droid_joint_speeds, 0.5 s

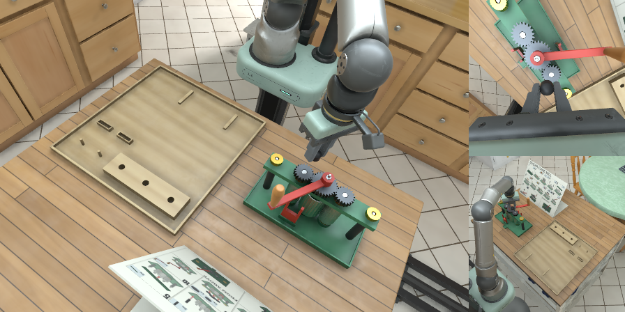R joints -37 25 -2 90 1 65 -25, 479 311 214, 0 -1 -100, 87 -50 0, 23. Torso joints 536. Base. Camera 924 331 718, -54 -25 -81, -54 84 10

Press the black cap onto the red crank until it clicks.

[-0.07, 0.19, 0.03, -0.27, -0.01, 0.08, 0.11, 1.00, 0.000, 0.000, 0.000, 0.000]
